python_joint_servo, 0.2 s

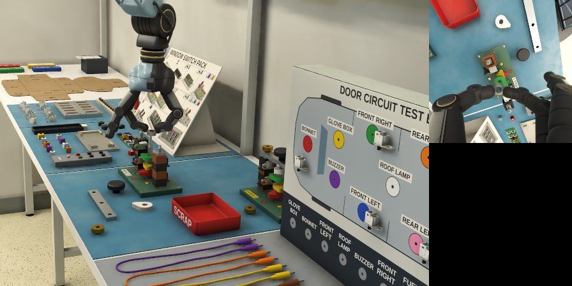R joints 22 27 37 111 -20 50 -123, 646 79 147, -2 0 -100, -85 53 2, 14, tips 0 -23 159, 30 97 175, 0 14 160, -30 95 176. Torso joints 449. Base. Camera -37 -1268 564, 52 80 -28, 84 -54 4
arm.servo_j([0.386, 0.474, 0.646, 1.932, -0.356, 0.875, -2.141])
arm.gripper.move(0.014)
arm.move_thumb(0.000, -0.023, 0.159)
arm.move_index(0.030, 0.097, 0.175)
arm.move_middle(0.000, 0.014, 0.160)
arm.move_ring(-0.030, 0.095, 0.176)
torso.move(0.449)
base.move(0.000, 0.000, 0.000)

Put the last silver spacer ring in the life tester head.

arm.servo_j([0.373, 0.486, 0.662, 1.918, -0.365, 0.877, -2.166])
arm.gripper.move(0.000)
arm.move_thumb(0.000, -0.007, 0.150)
arm.move_index(0.030, 0.095, 0.177)
arm.move_middle(0.000, -0.009, 0.146)
